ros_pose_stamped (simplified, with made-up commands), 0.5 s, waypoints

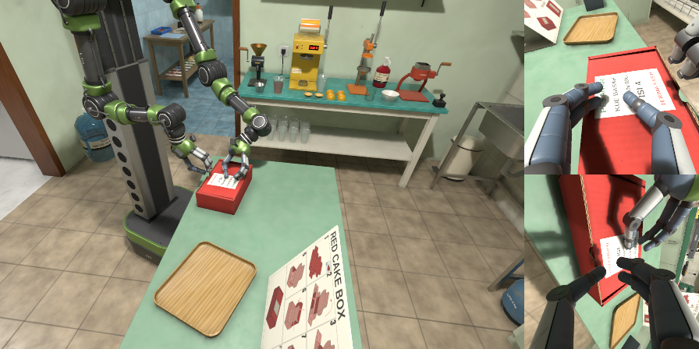R 467 -184 894, 68 16 -72, 70 17 70, 15, tips 0 -16 145, 12 15 146, -12 16 146. L 563 -141 874, 18 -80 -56, -97 -7 -21, 29, tips 0 25 146, 12 -21 147, -12 -21 146. Base. Camera 1025 -855 1534, -34 72 -61, 89 45 4
right_pose: {position: {x: 0.4668, y: -0.1836, z: 0.8939}, orientation: {x: 0.573, y: 0.728, z: 0.295, w: 0.233}}
right_gripper: {position: 0.0150}
right_thumb: {thumb_x: 0.0000, thumb_y: -0.0165, thumb_z: 0.1448}
right_index: {index_x: 0.0115, index_y: 0.0154, index_z: 0.1462}
right_middle: {middle_x: -0.0115, middle_y: 0.0158, middle_z: 0.1463}
left_pose: {position: {x: 0.5635, y: -0.1414, z: 0.8745}, orientation: {x: 0.615, y: -0.636, z: 0.399, w: 0.242}}
left_gripper: {position: 0.0289}
left_thumb: {thumb_x: 0.0000, thumb_y: 0.0250, thumb_z: 0.1464}
left_index: {index_x: 0.0115, index_y: -0.0208, index_z: 0.1466}
left_middle: {middle_x: -0.0115, middle_y: -0.0212, middle_z: 0.1464}
base: {forward: 0.0000, left: 0.0000, turn_left: 0.000}

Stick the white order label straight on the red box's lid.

right_pose: {position: {x: 0.4674, y: -0.1841, z: 0.8933}, orientation: {x: 0.574, y: 0.728, z: 0.294, w: 0.232}}
right_gripper: {position: 0.0152}
right_thumb: {thumb_x: 0.0000, thumb_y: -0.0171, thumb_z: 0.1455}
right_index: {index_x: 0.0115, index_y: 0.0152, index_z: 0.1463}
right_middle: {middle_x: -0.0115, middle_y: 0.0159, middle_z: 0.1463}
left_pose: {position: {x: 0.5648, y: -0.1402, z: 0.8657}, orientation: {x: 0.616, y: -0.639, z: 0.398, w: 0.232}}
left_gripper: {position: 0.0234}
left_thumb: {thumb_x: 0.0000, thumb_y: 0.0191, thumb_z: 0.1455}
left_index: {index_x: 0.0115, index_y: -0.0212, index_z: 0.1461}
left_middle: {middle_x: -0.0115, middle_y: -0.0213, middle_z: 0.1463}
base: {forward: 0.0001, left: 0.0001, turn_left: 0.000}
